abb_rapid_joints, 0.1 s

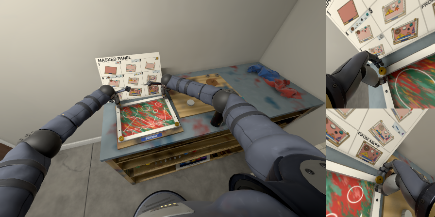R joints 68 24 -80 56 42 -56 57, 731 -212 919, -1 -1 -100, 97 -24 -1, 34, tips 15 22 124, 24 71 125, 6 71 125, -10 41 64, -22 39 57. L joints 66 13 -75 52 37 -57 53, 731 108 919, 0 0 -100, -99 -10 0, 34, tips 15 -22 124, 24 -71 126, 6 -71 125, -10 -41 64, -22 -40 58. Torso joints 790. Base. Head -17 49. Camera 125 -22 1499, 63 -19 -75, -29 -96 0
T_ROB_R: MoveAbsJ [67.8,24.1,-79.6,55.6,41.6,-56.3,56.9], vmax, fine, tool0;
T_ROB_R: g_MoveTo 33.6;
T_ROB_R: Set_thumb [15.1,22.3,124.3];
T_ROB_R: Set_index [24.0,71.0,125.2];
T_ROB_R: Set_middle [6.5,70.8,125.4];
T_ROB_R: Set_ring [-9.7,40.8,64.0];
T_ROB_R: Set_little [-21.6,39.2,56.5];
T_ROB_L: MoveAbsJ [65.9,13.1,-74.6,51.7,36.8,-57.3,53.2], vmax, fine, tool0;
T_ROB_L: g_MoveTo 34.2;
T_ROB_L: Set_thumb [15.0,-21.9,124.5];
T_ROB_L: Set_index [23.7,-71.2,125.6];
T_ROB_L: Set_middle [5.9,-71.0,125.4];
T_ROB_L: Set_ring [-10.3,-41.4,63.8];
T_ROB_L: Set_little [-21.9,-40.0,57.9];
Set_torso [790.1];
Set_base [0.0,0.0,0.0];
Set_head [-16.9,49.0];

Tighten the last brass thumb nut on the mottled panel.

T_ROB_R: MoveAbsJ [68.7,27.5,-81.2,54.9,57.1,-44.8,30.0], vmax, fine, tool0;
T_ROB_R: g_MoveTo 26.0;
T_ROB_R: Set_thumb [15.1,26.9,124.3];
T_ROB_R: Set_index [24.0,67.0,125.2];
T_ROB_R: Set_middle [6.5,66.3,125.3];
T_ROB_R: Set_ring [-9.7,40.4,65.4];
T_ROB_R: Set_little [-21.5,39.1,60.1];
T_ROB_L: MoveAbsJ [66.5,6.5,-74.0,44.9,29.0,-68.0,72.5], vmax, fine, tool0;
T_ROB_L: g_MoveTo 25.4;
T_ROB_L: Set_thumb [15.0,-26.9,124.5];
T_ROB_L: Set_index [23.7,-65.7,125.6];
T_ROB_L: Set_middle [5.9,-66.4,125.4];
T_ROB_L: Set_ring [-10.3,-40.5,65.5];
T_ROB_L: Set_little [-21.3,-39.5,58.9];
Set_head [-17.1,49.0];
